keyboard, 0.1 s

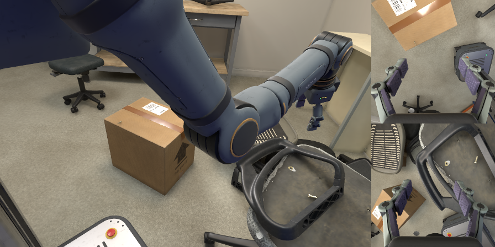R 371 329 545, 27 90 33, 9 32 -94, 77. L -197 238 1057, 5 100 -6, 56 -8 -83, 91. Camera 1166, 3 57 82, 100 -5 0

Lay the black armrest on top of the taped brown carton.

R> d19 r4 w4 i5 e8 l2 x9 L> d24 f4 s13 e2 l1 x4
